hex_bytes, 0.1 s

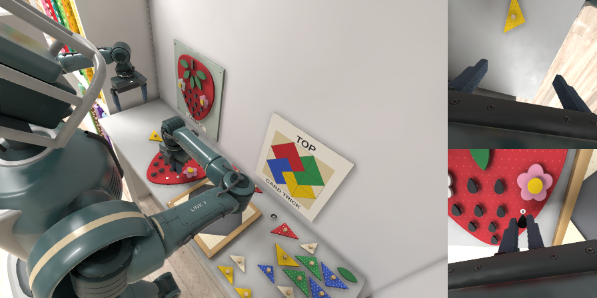R -117 684 569, -1 100 1, 84 1 -55, 15. L -333 571 822, 0 100 0, -69 0 -72, 110. Base. Camera 742, 7 70 71, 100 -9 0

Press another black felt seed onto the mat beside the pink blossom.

807800864800800800EF7800800800800800800000800800800
